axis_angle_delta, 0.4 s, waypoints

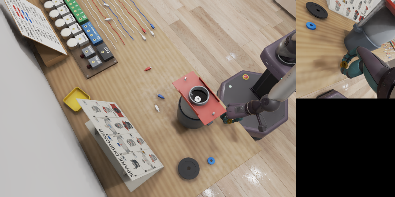R 518 108 41, -1 0 -100, 80 -60 0, 19, tips 15 29 124, 24 63 126, 6 63 125, -10 43 55, -22 42 51. Base. Camera 1023 260 1207, -18 -37 -91, -85 53 -5

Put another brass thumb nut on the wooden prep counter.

position: 0.2 -0.1 -2.4; rotation: 0.13 -0.99 -0.02 0.1; gripper: 0.5; thumb: 0.2 1.7 -0.5; index: -0.1 -0.9 -0.3; middle: -0.1 -0.8 -0.4; ring: 0.0 -0.1 0.0; little: 0.1 0.0 0.0
base: 0.0 0.0 0.1
